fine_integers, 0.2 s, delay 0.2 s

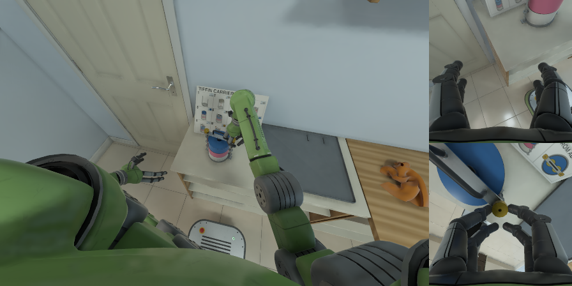R 516 3 190, 0 0 -100, 57 -82 0, 24, tips 18 -20 147, 18 19 147, -18 11 145, -18 -11 144. L 329 375 133, 69 -25 -68, -44 -89 -13, 126, tips 18 74 147, 18 -74 147, -18 -74 147, -18 74 147. Base. Camera 101 16 774, 55 12 -83, 21 -98 0
51615,291,19036,29934,9372,3,2364,1806,-2020,14703,1842,1944,14657,-1842,1130,14475,-1842,-1104,14445,32879,37475,13322,27285,-7171,12209,12610,1842,7400,14657,1842,-7409,14653,-1842,-7408,14653,-1842,7407,14654,0,0,0

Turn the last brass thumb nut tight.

51442,790,19049,31002,4682,58,932,1815,-1655,14590,1842,1480,14509,-1842,1403,14529,-1842,-1319,14472,32934,37500,13343,27294,-7175,12208,12610,1842,7402,14656,1842,-7410,14652,-1842,-7410,14652,-1842,7410,14652,0,-18,-2
